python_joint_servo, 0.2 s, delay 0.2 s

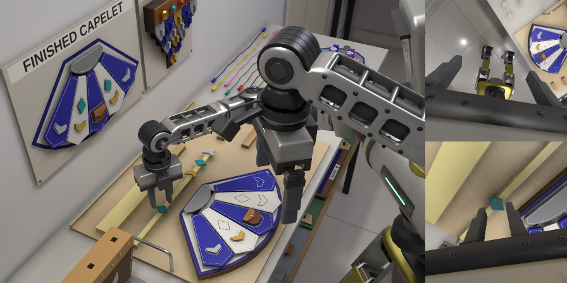R joints 70 45 -65 72 -106 95 99, 534 -321 882, 0 0 -100, -97 -25 0, 33. L joints 157 10 -129 63 -25 107 -141, 393 95 1299, 0 0 -100, 0 -100 0, 110. Torso joints 384. Base. Camera 587 583 1800, -16 -76 -63, -98 21 0
right.servo_j([1.224, 0.784, -1.140, 1.264, -1.857, 1.663, 1.727])
right.gripper.move(0.033)
left.servo_j([2.736, 0.175, -2.251, 1.099, -0.442, 1.875, -2.457])
left.gripper.move(0.110)
torso.move(0.384)
base.move(0.000, 0.000, 0.000)

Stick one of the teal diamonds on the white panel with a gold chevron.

right.servo_j([1.218, 0.785, -1.142, 1.267, -1.861, 1.655, 1.728])
